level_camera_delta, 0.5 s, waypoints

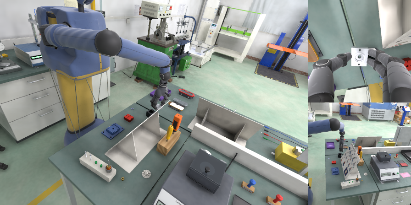R 148 726 1017, 0 100 0, -78 0 -62, 43, tips 0 -34 176, 15 32 178, -15 32 178. Base. Camera 826, 9 57 82, 99 -15 0

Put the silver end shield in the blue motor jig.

R364486484501546502485t500512497i500492498m500490498
